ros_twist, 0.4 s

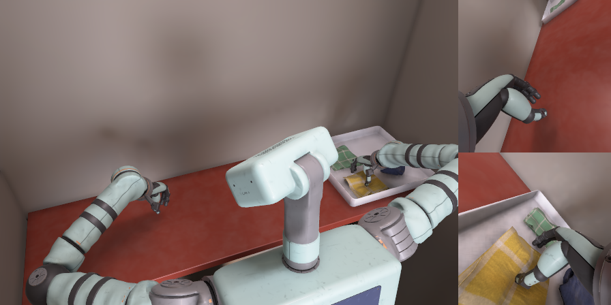R 489 -529 16, 0 0 -100, 100 -1 0, 66, tips 13 -1 103, 17 75 105, 3 80 104. L 524 185 108, 0 0 -100, -70 71 0, 22, tips 13 -22 104, 18 -56 106, 3 -56 105. Base. Camera -274 268 947, 72 -28 -63, -36 -93 -1

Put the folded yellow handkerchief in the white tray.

right_twist: {linear: {x: -0.001, y: 0.000, z: 0.021}, angular: {x: 0.00, y: 0.00, z: 0.00}}
right_gripper: {position: 0.057}
right_thumb: {thumb_x: 0.000, thumb_y: 0.012, thumb_z: 0.002}
right_index: {index_x: 0.000, index_y: 0.000, index_z: 0.000}
right_middle: {middle_x: 0.000, middle_y: -0.006, middle_z: 0.001}
left_twist: {linear: {x: 0.000, y: 0.000, z: 0.000}, angular: {x: 0.00, y: 0.00, z: 0.00}}
left_gripper: {position: 0.022}
left_thumb: {thumb_x: 0.000, thumb_y: 0.000, thumb_z: 0.000}
left_index: {index_x: 0.000, index_y: 0.000, index_z: 0.000}
left_middle: {middle_x: 0.000, middle_y: 0.000, middle_z: 0.000}
cmd_vel: {linear: {x: 0.000, y: 0.000}, angular: {z: 0.000}}
